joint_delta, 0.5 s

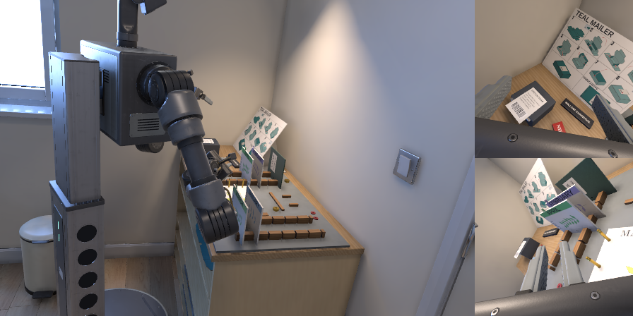R joints 4 40 -66 135 39 -28 -134, 415 -117 171, 85 49 -18, 30 -74 -60, 18. L joints 26 -3 19 131 -31 -95 21, 584 342 320, 85 20 -49, 24 -97 2, 110. Torso joints 803. Base. Camera -417 -1123 652, 62 71 -33, 77 -62 12

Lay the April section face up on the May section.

R841608443347101593702500 L500500500500500500499500 B500500500
